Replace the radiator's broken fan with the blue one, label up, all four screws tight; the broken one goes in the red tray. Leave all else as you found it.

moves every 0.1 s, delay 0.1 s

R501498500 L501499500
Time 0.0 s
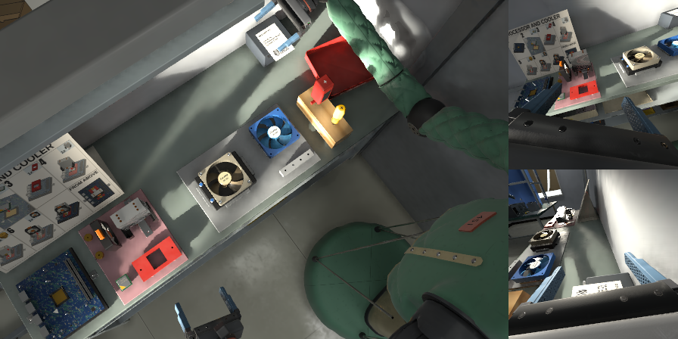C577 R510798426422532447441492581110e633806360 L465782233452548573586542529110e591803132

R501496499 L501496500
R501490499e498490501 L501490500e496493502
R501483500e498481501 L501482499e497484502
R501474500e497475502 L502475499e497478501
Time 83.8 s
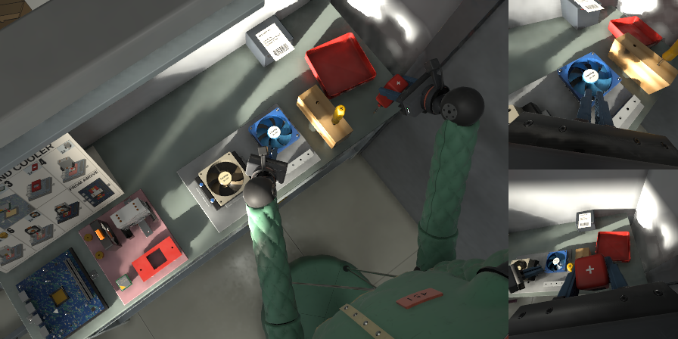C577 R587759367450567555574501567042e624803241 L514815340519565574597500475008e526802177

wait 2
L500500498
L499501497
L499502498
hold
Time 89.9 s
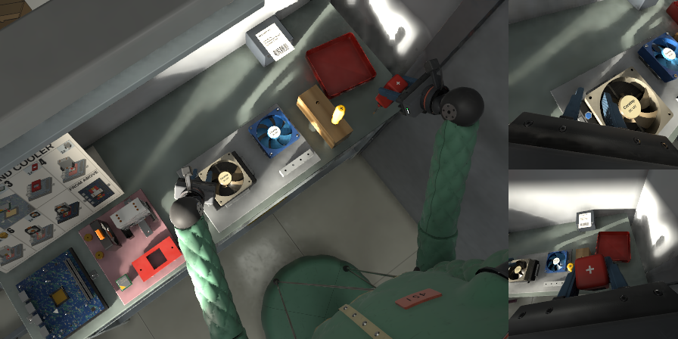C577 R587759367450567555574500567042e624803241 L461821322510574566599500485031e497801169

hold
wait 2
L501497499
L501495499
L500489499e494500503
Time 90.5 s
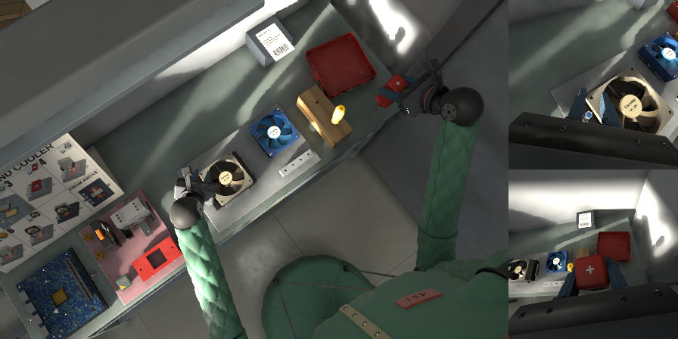C577 R587759367450567555574500567042e624803241 L461820322510574566599501485025e497801169

L501484500e494500505
L506481506e496500511
L514481513500501499500
L523483523500503499500
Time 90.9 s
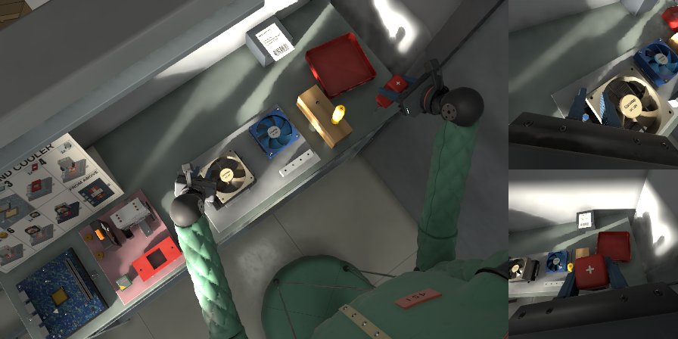C577 R587759367450567555574500567042e624803241 L463814324510574566599501485025e496801170

L532487531500504500500
L536489536500504500500e508503537
L536489536500504500500e507501537
L536488537501504499500e508500539
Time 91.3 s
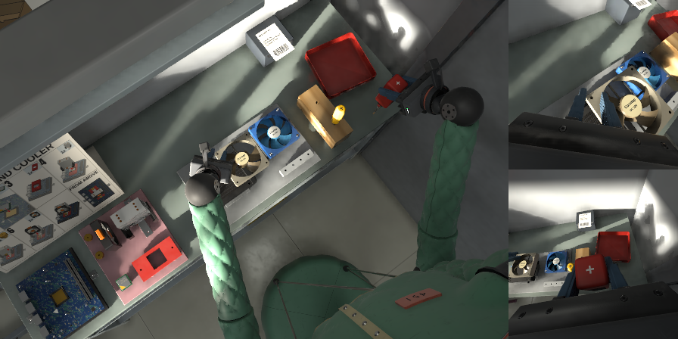C577 R587759367450567555574500567042e624803241 L476810337513575565598501480025e499802182

L537488537501504499500e514499540
L537489535500505500500e532499544
L537489536500505500500e534497545
L537491536500504499500e522495541
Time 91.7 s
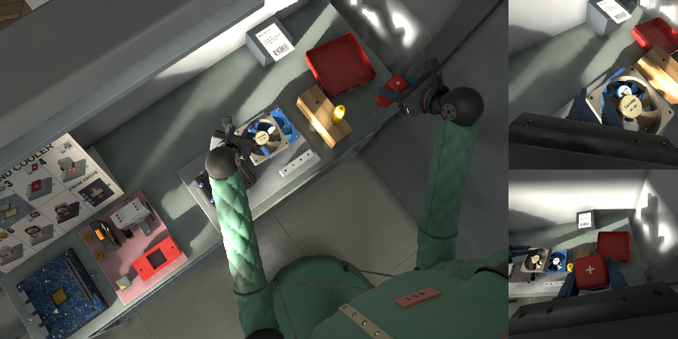C577 R587759367450567555574500567042e624803241 L491806353518574564596501473025e507802198

L536491537500504500500e512493539
L534494535500504500500e509493536
L537495537501504499500e506492537
L536497536501504499500e494491534
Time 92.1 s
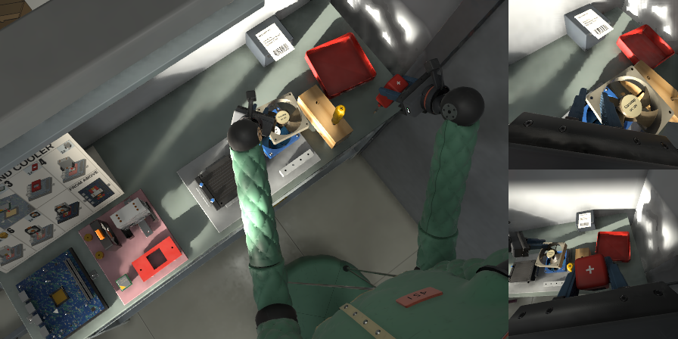C577 R587759367450567555574501567042e624803241 L507804370521575563595501467025e515800214

L536497535500504500500e483490534
L536498536500505500500e479488536
L536498536500505499500e480486538
L535498535500504499500e485484539
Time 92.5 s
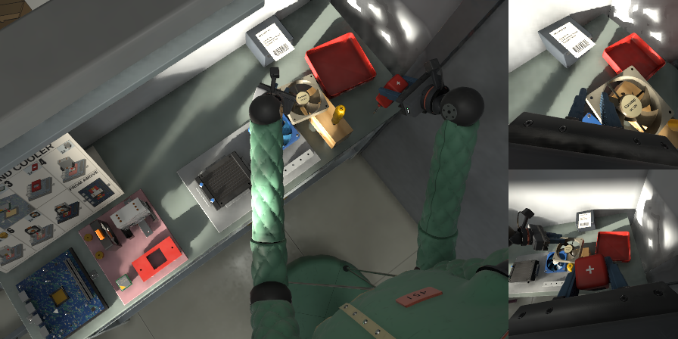C577 R587759367450567555574500567042e624803240 L525803388526574562592501461025e509794232

L535498535501504500500e489483540
L535499535501504499500e494481541
L536501535500504499500e498479542
L536507535500505499500e498477542
